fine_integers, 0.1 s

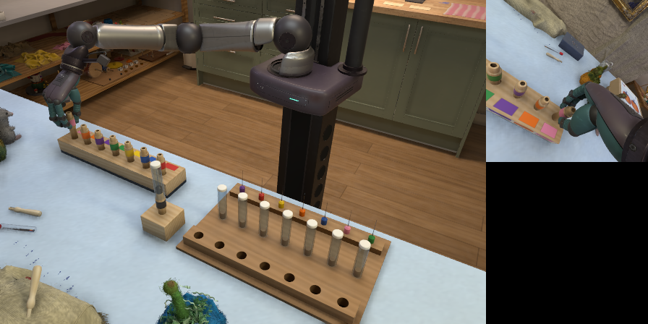R 621 -350 99, 0 -1 -100, 99 16 0, 14, tips 15 30 124, 24 59 125, 7 59 125, -10 43 56, -22 42 51. Base. Camera 1062 639 666, -63 -52 -58, -64 77 1
62145,-35021,9924,20311,23935,-102,1446,1545,2973,12398,2449,5889,12526,676,5950,12542,-1002,4307,5574,-2198,4212,5065,0,0,0

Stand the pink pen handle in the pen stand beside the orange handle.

62119,-34967,9070,20308,23935,-97,35,1709,4642,11837,2181,5034,12231,612,5036,12150,-1014,4334,5563,-2161,4212,5059,11,17,0
